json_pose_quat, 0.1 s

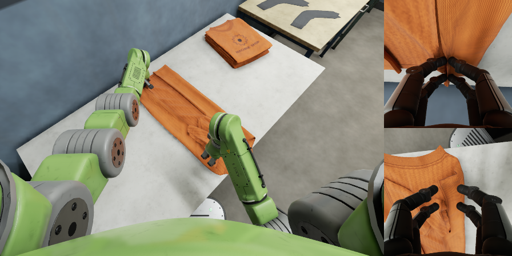R 324 -94 80, 0 0 -100, -65 76 0, 32, tips 19 -24 146, 18 24 147, -18 24 146, -18 -25 146. L 736 278 32, 30 25 -92, -70 72 -3, 0, tips 19 7 147, 18 -9 147, -18 -8 148, -18 7 148. Base. Head 0 63. Camera 97 0 775, 45 0 -89, 0 -100 0
{"right": {"position": [0.324, -0.094, 0.080], "rotation": [0.001, -0.345, 0.938, -0.001], "gripper": 0.032, "thumb": [0.019, -0.024, 0.146], "index": [0.018, 0.024, 0.147], "middle": [-0.018, 0.024, 0.146], "ring": [-0.018, -0.025, 0.146]}, "left": {"position": [0.736, 0.278, 0.032], "rotation": [0.190, -0.370, 0.907, 0.063], "gripper": 0.000, "thumb": [0.019, 0.007, 0.147], "index": [0.018, -0.009, 0.147], "middle": [-0.018, -0.008, 0.148], "ring": [-0.018, 0.007, 0.148]}, "base": [0.000, 0.000, 0.000], "head": [-0.001, 1.101]}

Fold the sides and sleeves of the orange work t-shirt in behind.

{"right": {"position": [0.294, -0.102, 0.066], "rotation": [0.001, -0.321, 0.947, -0.001], "gripper": 0.030, "thumb": [0.019, -0.024, 0.147], "middle": [-0.018, 0.024, 0.147], "ring": [-0.018, -0.024, 0.147]}, "left": {"thumb": [0.019, -0.010, 0.137], "index": [0.018, 0.017, 0.133], "middle": [-0.018, 0.019, 0.132], "ring": [-0.018, -0.021, 0.132]}}
